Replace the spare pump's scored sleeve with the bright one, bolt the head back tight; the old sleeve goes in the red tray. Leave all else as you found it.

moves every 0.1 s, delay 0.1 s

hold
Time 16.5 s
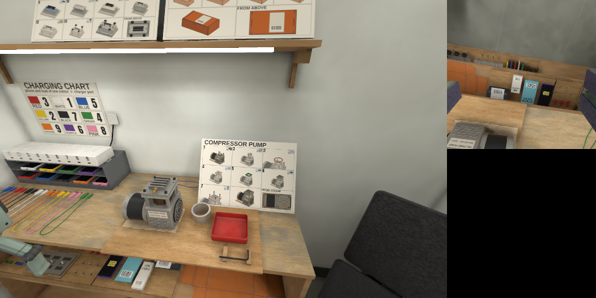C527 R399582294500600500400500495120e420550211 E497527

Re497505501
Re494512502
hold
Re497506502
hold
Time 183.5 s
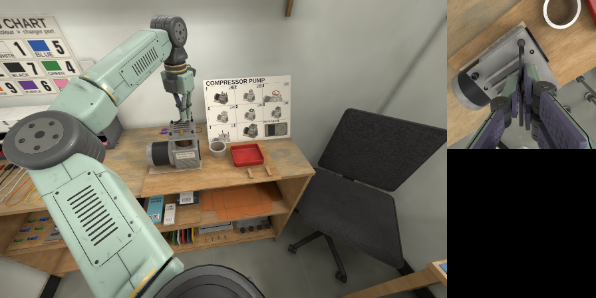C543 R459579385500600500578500438004e430548306 E489542

R491500517500558501500
R495500518500558501500
R498500519500557501500
R501500518501554500500
R502502512501535500500
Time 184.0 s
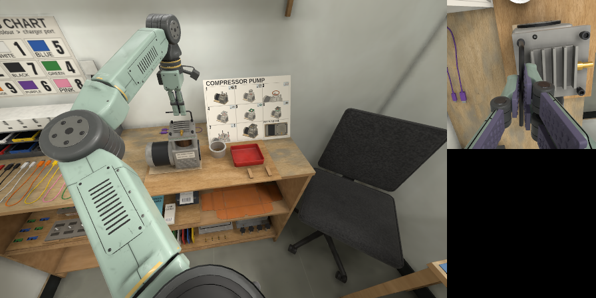C543 R455579395500600499483499401004e437550314 E489542

R501503504
R500504500
R500505500500500500500e498497496
R500504500
hold
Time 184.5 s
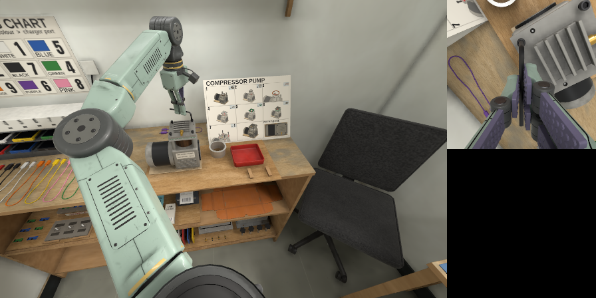C543 R456581397500600500464500407004e437550314 E489542

hold
R499500492500476500500
R498500484500452500500
R501500480500444500500
R505500481499443500500
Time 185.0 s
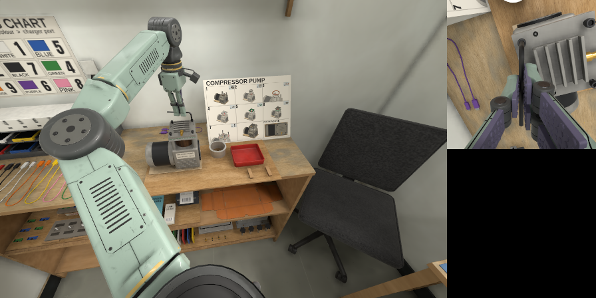C543 R456581391500600501519501402004e432549309 E489542

R509500483499442499500
R512500485499442499500
R516500488499442499500
R518500491499442499500
R519500496500442499500
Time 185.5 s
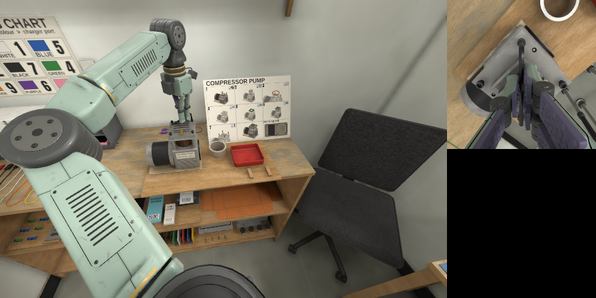C543 R461581384500600500591500460004e430543303 E489542

R520500500500442500500
R520500504500442500500
R518500508500442500500e512491506
R515500512501442499500e511500512
R513500515501442499500e512501512
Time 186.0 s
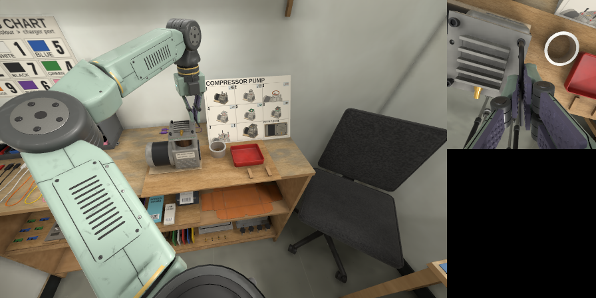C543 R471581386500600499579501562004e436539306 E489542

R509500517501442500500e515498512
R506500519501443500500e514503514
R501501520501442500500e513504514
R497500519500443500500e514499511
R493500518500442500500e514497509
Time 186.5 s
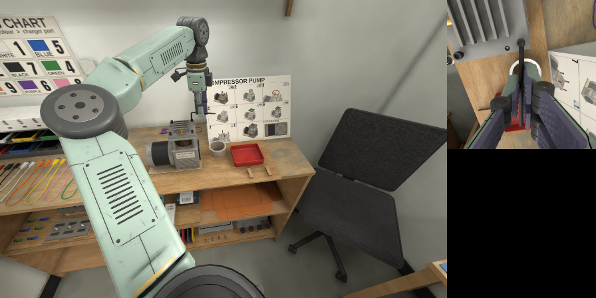C543 R475580395501600499484501599004e444539314 E489542

R491500516501446501500
R493497509501469501500
R499494501501496501500
R505494493500525501500
R508498486500547500500
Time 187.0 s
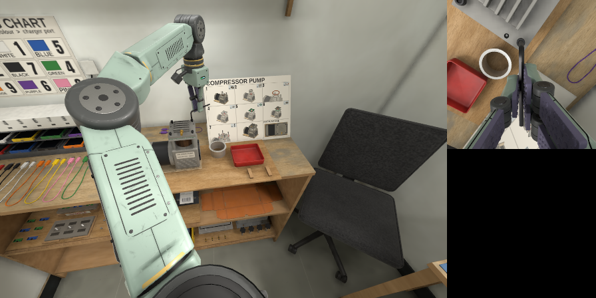C543 R473579399500600500442500582004e447538315 E489542

R507500482500557500500
R503500480500558500500
R499500481499556500500
R496500482499557500500
R492500483499557500500
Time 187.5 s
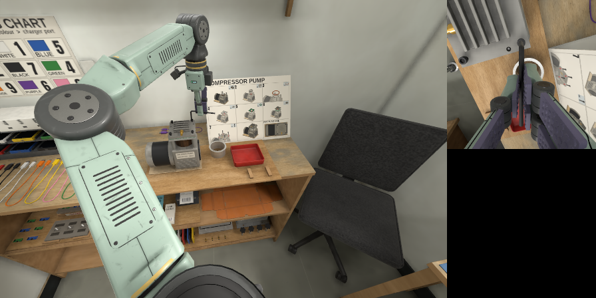C543 R474579389500600500543500590004e438540309 E489542

R488500485499556500500
R485500488500557500500
R483500492500557500500
R482500495499557500500
R480500499499558500500
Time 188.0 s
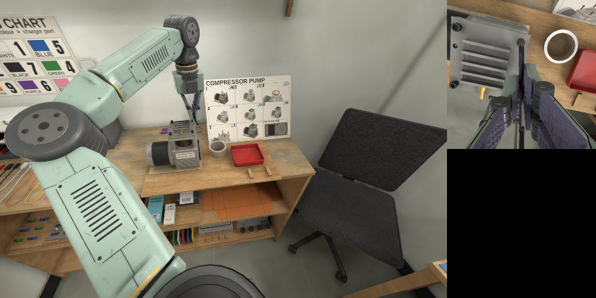C543 R467579384500600501599500517004e431545305 E489542

R481500504500557500500
R482500508500558500500
R485500511500557501500
R487501514500557501500e507496505
R491501516500557500500e510493507
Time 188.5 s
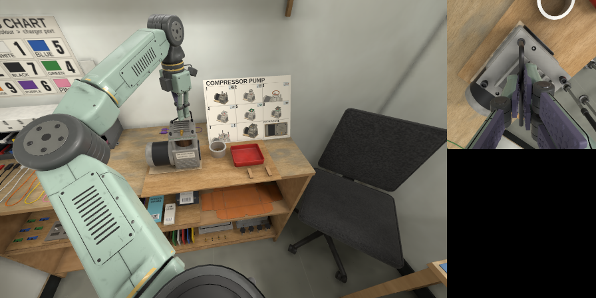C543 R457579388500600499554500416004e431548307 E489542

R494499518501557500500
R498499519501558500500
R501500518500554500500
R502502511500534501500
R501503504501512501500
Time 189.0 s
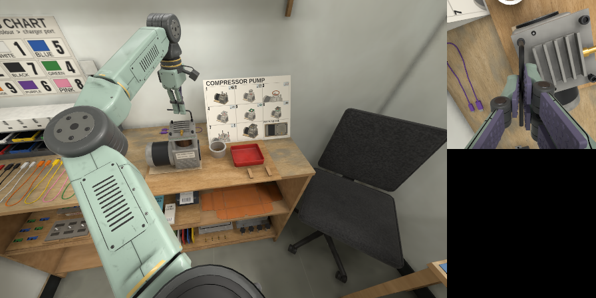C543 R456579396500600499466499406004e438549314 E489542

R500505500501502500500
R499505500
R500504500
hold
hold
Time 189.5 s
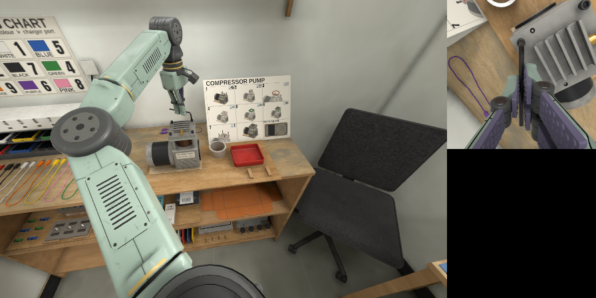C543 R456581397500600500464500407004e437550314 E489542

R499501492500475500500
R498500483500451500500
R501500480500442500500
R506500481499441500500
R510500483499441500500
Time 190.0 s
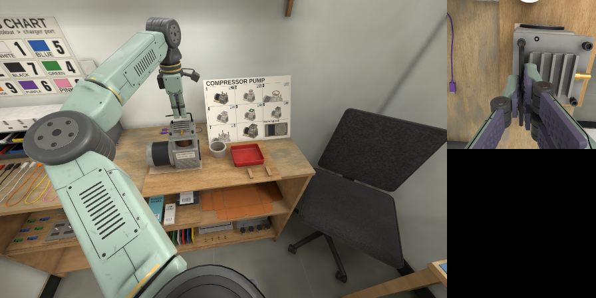C543 R456581389499600501542501409004e431548307 E489542

R513500485499441499500
R517500488499441499500
R519500492500439499500
R520500497500440499500
R518500500500446499500
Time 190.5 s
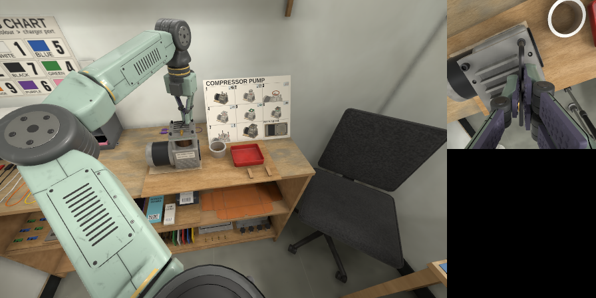C543 R466580383500600500600500507004e431542303 E489542

R511497501500469500500
R504493500500495500500
R502492497500517499500
R506495494500531499500
R519507491500537500500
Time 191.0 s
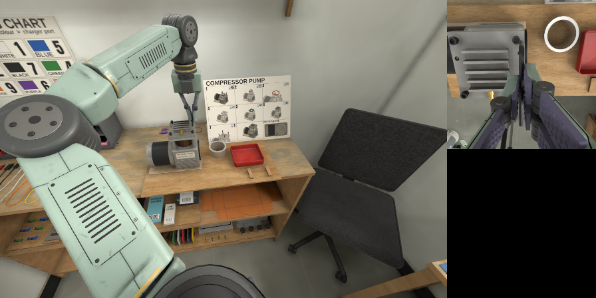C543 R469578382500600500600500500004e432540303 E489542

R532517489500537500500
R539522489500538500500
R542523490500538500500
R542523493500537500500
R544524494499537499500
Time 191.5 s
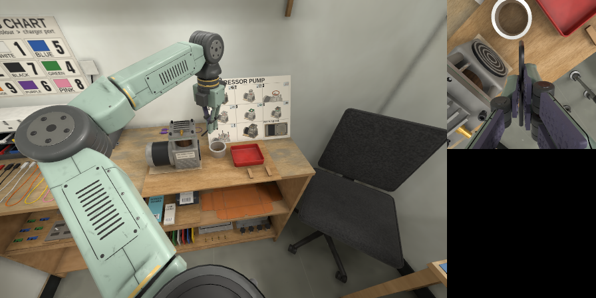C543 R489589377500600500576501435004e433547309 E489542

R544523495499537499500
R546523495500538500500
R548523494503535501500
R550524492507530502500
R551526485519518505500
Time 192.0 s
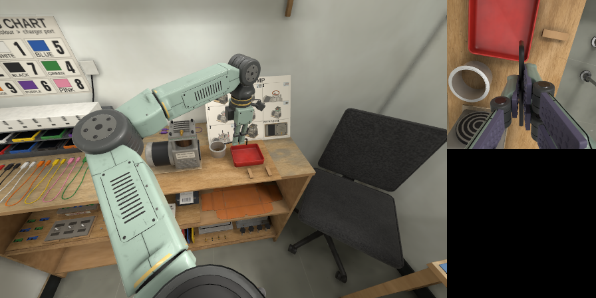C543 R517603373497600508518508402004e443554320 E489542

R549528479531506506500e507494503
R540533477537501505500e510493504
R527537481535500504500
R514533489522500501500
R506527495
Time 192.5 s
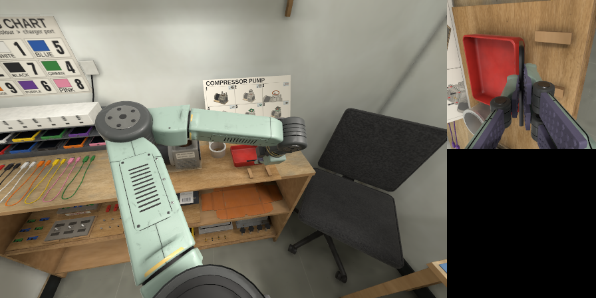C543 R533619365490582556512557419004e450552324 E489542

R501519499
R500512500498500500500
R500508498493500499500
R500505496487500498500
R500506496483500497500
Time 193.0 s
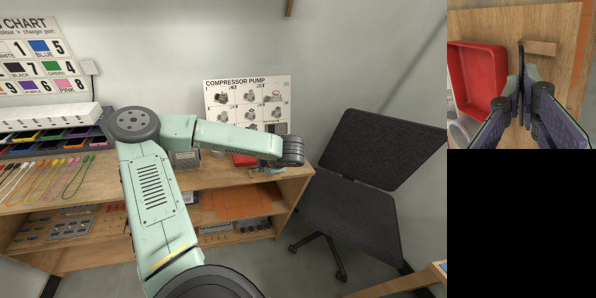C543 R533626364493588546514547413004e450556325 E489542

R500506497481500497500
R500506497479500497500
R500506498478500497500
R500506498477500497500
R501506498478500497500
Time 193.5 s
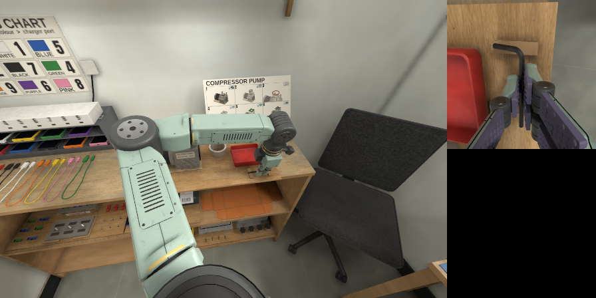C543 R533629362499600508515508402004e449563326 E489542

R501506498486500498500
R500506498
R500505499
hold
R500502500
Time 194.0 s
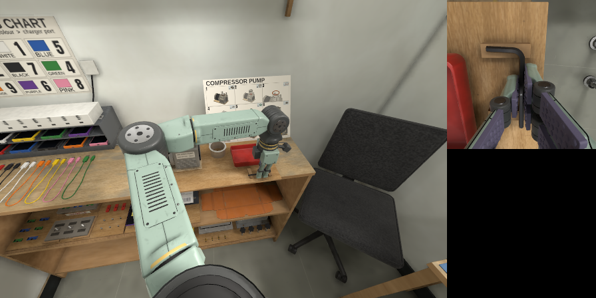C543 R534631362500600500515500401004e450567327 E489542

hold
hold
R499501500500499500516
hold
R500501500500500500500
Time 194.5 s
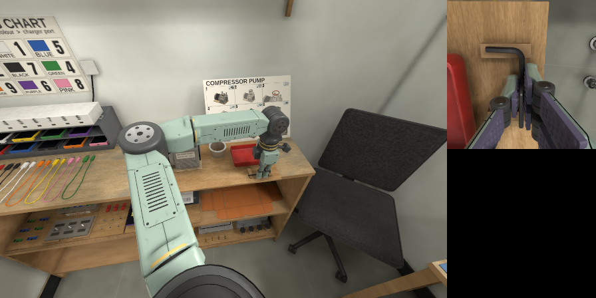C543 R533631361500600500516500401009e450567327 E489542

hold
hold
hold
R500499500
R500488500
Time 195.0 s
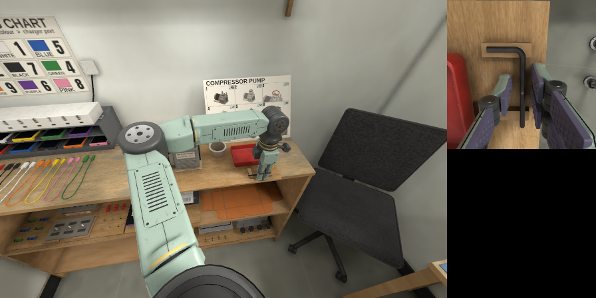C543 R533631362500600500516500401022e450566327 E489542

R500474500
R500458500
R500447500
R500442500
R499441500
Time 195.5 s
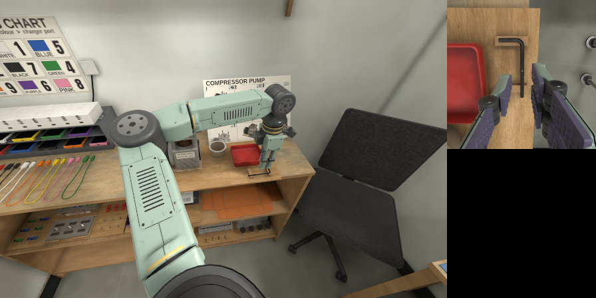C543 R533608362500600500516500401022e451555325 E489542

R495443501500497500500
R489446503500493500540
R475457507499485500540
R461469511499477501540
R451484514500471501540
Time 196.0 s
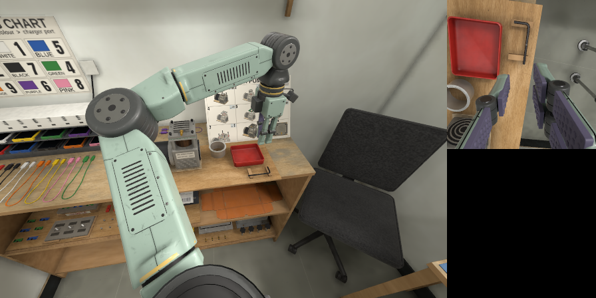C543 R523582364500600500536500407033e448543319 E489542

R444494516500467500540
R443500516500466500540e473501479
R442502517500465500540
R442502517500465501540
R443501516500467501540
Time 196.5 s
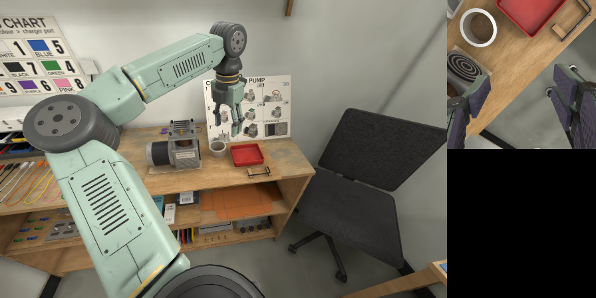C543 R490581374500600500588500452081e435542307 E489542

R442501516500466501540
R443501515500466500532
R445501515500467500500
R448503514500470501500
R463509510500479501500
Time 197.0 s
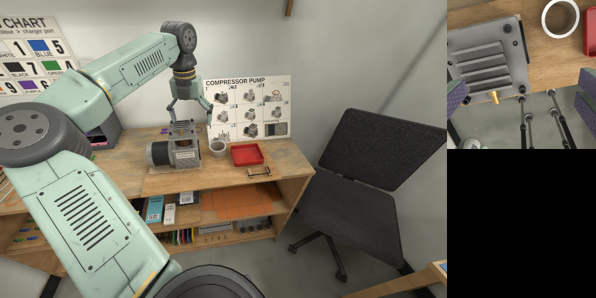C543 R462582381501600499600499506118e429541300 E489542

R482514506501489501500
R493511503
R498505500500499501500
R500502500500500500500
hold
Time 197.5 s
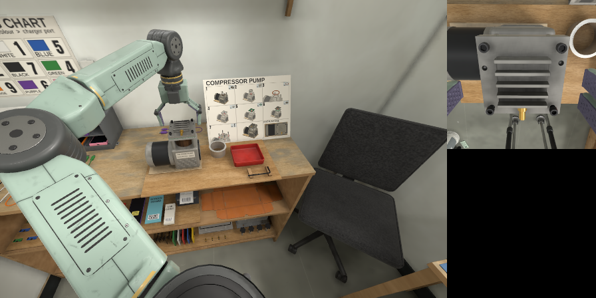C543 R457586382500600500599500516118e427543299 E489542

hold
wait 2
R500507500
R500515500
R500519500
R501516500
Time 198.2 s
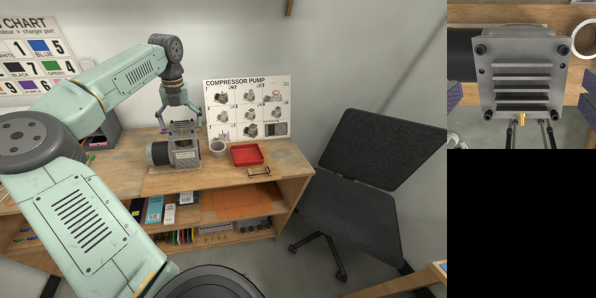C543 R457591382500600500599500516118e426545299 E489542

R501510500
hold
hold
R499499500500499500460
R500499500500499500460
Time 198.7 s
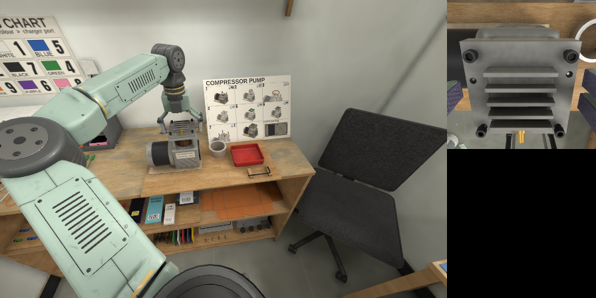C543 R457594382500600500599500516117e425546299 E489542

R500500500500500500460
R500500500500500500460
R500500500500500500460
R500500500500500500460
R500500500500500500490
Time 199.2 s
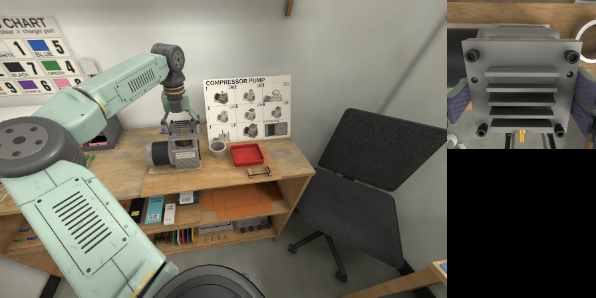C543 R457594382500600500599500516096e425546299 E489542

R500500500500500500490
R500500500500500500490
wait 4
R500499500
R500498500
R500496500
R500495500
R501494500
hold
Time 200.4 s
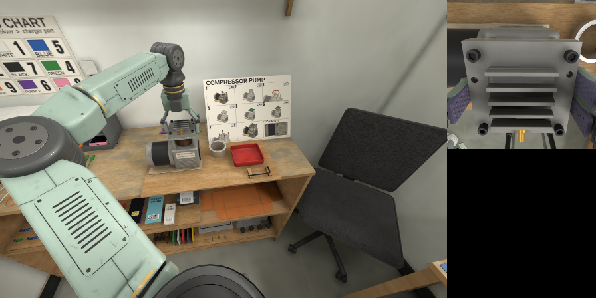C543 R457593382500600500599500516096e426545299 E489542

R500496500
hold
R500496499
hold
R500496500
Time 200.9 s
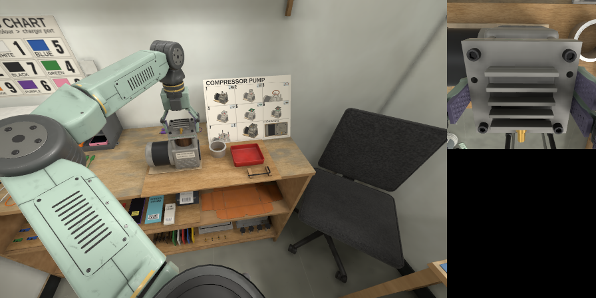C543 R457592382500600500599500516096e426545299 E489542

hold
R500496500
R500495500
R501494500
R501492500
